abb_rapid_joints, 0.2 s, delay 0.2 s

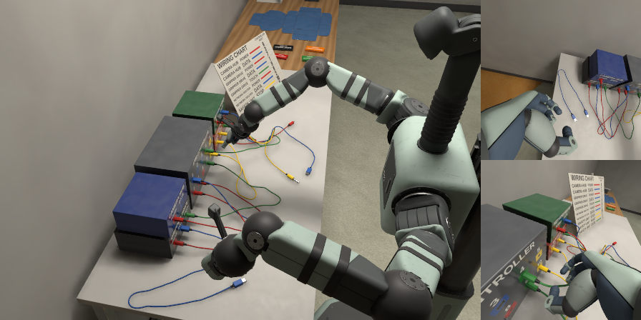R joints 111 17 36 74 57 5 73, 653 -288 945, 55 18 -81, -2 -97 -23, 14, tips 14 21 90, 14 59 91, 6 36 62, -8 34 55. L joints 150 63 43 91 67 -42 1, 477 317 1151, -11 -84 -52, -64 -35 69, 15, tips 14 -20 90, 14 -58 92, 5 -36 63, -8 -34 55. Torso joints 763. Base. Camera 314 839 1867, 18 -74 -65, -97 -23 -1
T_ROB_R: MoveAbsJ [111.5,17.4,35.7,74.2,56.7,5.3,72.7], vmax, fine, tool0;
T_ROB_R: g_MoveTo 14.1;
T_ROB_R: Set_thumb [14.0,20.7,90.3];
T_ROB_R: Set_index [14.1,58.6,91.3];
T_ROB_R: Set_middle [5.7,36.3,61.9];
T_ROB_R: Set_ring [-8.3,34.1,55.0];
T_ROB_L: MoveAbsJ [150.5,63.5,42.9,91.1,66.6,-42.0,1.0], vmax, fine, tool0;
T_ROB_L: g_MoveTo 14.7;
T_ROB_L: Set_thumb [13.7,-20.0,90.3];
T_ROB_L: Set_index [14.2,-58.1,91.9];
T_ROB_L: Set_middle [5.5,-36.4,62.5];
T_ROB_L: Set_ring [-8.2,-34.0,55.3];
Set_torso [762.7];
Set_base [0.0,0.0,0.0];

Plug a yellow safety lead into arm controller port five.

T_ROB_R: MoveAbsJ [117.7,26.7,33.5,88.0,47.7,13.1,59.2], vmax, fine, tool0;
T_ROB_R: g_MoveTo 14.4;
T_ROB_R: Set_thumb [14.0,20.6,90.3];
T_ROB_R: Set_index [13.6,58.4,91.2];
T_ROB_R: Set_middle [5.7,36.3,62.0];
T_ROB_R: Set_ring [-8.4,34.1,55.1];
T_ROB_L: MoveAbsJ [150.5,63.4,42.9,91.0,66.7,-42.1,1.0], vmax, fine, tool0;
T_ROB_L: g_MoveTo 14.1;
T_ROB_L: Set_thumb [13.8,-19.9,90.2];
T_ROB_L: Set_index [14.2,-58.0,91.9];
T_ROB_L: Set_middle [5.5,-36.5,62.7];
T_ROB_L: Set_ring [-9.0,-34.0,55.4];
Set_torso [761.8];
Set_base [0.1,0.1,0.0];
